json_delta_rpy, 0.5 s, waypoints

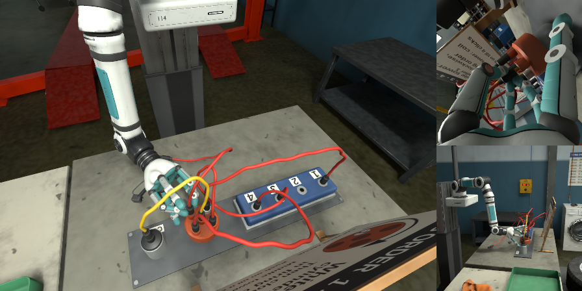R 684 -134 130, 88 40 -26, -41 91 2, 14, tips 0 -16 147, 100 -33 140, 7 12 146, -7 12 145, -95 -31 143. Base. Camera 930 -163 637, -61 26 -75, 36 93 2

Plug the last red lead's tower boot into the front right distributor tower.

{"arm": {"position": {"x": -2.3, "y": -0.4, "z": -14.1}, "rotation": {"roll": -0.5, "pitch": -0.9, "yaw": 0.0}, "grip": 0.00, "thumb": {"thumb_x": 0.0, "thumb_y": 26.1, "thumb_z": -18.0}, "index": {"index_x": 0.6, "index_y": -0.1, "index_z": -0.2}, "middle": {"middle_x": -11.2, "middle_y": -17.1, "middle_z": -14.1}, "ring": {"ring_x": 10.0, "ring_y": -17.1, "ring_z": -13.0}, "little": {"little_x": 1.8, "little_y": 1.1, "little_z": 0.6}}, "base": {"forward": -0.1, "left": 0.0, "turn_left": 0.0}}
